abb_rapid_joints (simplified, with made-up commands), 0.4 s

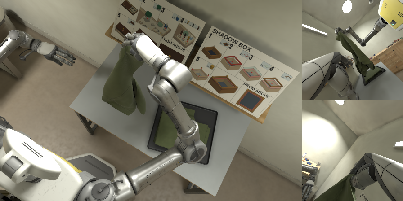R joints 72 46 -11 112 97 -61 7, 580 -40 1503, 19 68 -71, 19 68 71, 0, tips 18 47 133, 23 60 136, 6 58 135, -11 51 131. L joints 14 62 -2 100 141 -70 -70, 534 315 1082, 11 -70 -71, -12 70 -71, 104, tips 9 10 133, 25 -112 135, 7 -113 135, -11 -113 131. Torso joints 811. Base. Camera 158 -307 2322, 33 10 -94, 50 -86 8
T_ROB_R: MoveAbsJ [71.8,46.3,-11.0,112.2,97.1,-61.4,7.2], v10, fine, tool0;
T_ROB_R: g_MoveTo 0.0;
T_ROB_R: Set_thumb [18.0,46.7,132.7];
T_ROB_R: Set_index [22.9,60.0,136.5];
T_ROB_R: Set_middle [6.3,57.7,135.1];
T_ROB_R: Set_ring [-10.9,51.5,131.4];
T_ROB_L: MoveAbsJ [13.8,62.5,-2.0,99.9,140.6,-69.9,-70.1], v10, fine, tool0;
T_ROB_L: g_MoveTo 103.7;
T_ROB_L: Set_thumb [8.8,9.9,133.1];
T_ROB_L: Set_index [24.9,-112.4,134.9];
T_ROB_L: Set_middle [6.5,-112.6,135.3];
T_ROB_L: Set_ring [-11.3,-113.2,131.3];
Set_torso [810.6];
Set_base [0.0,0.0,0.0];

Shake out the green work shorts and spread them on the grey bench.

T_ROB_R: MoveAbsJ [71.9,46.3,-11.0,112.1,97.2,-61.4,7.3], v10, fine, tool0;
T_ROB_R: Set_thumb [21.1,73.8,119.5];
T_ROB_R: Set_index [20.9,38.5,127.1];
T_ROB_R: Set_middle [5.8,49.3,130.8];
T_ROB_R: Set_ring [-10.9,51.4,131.4];
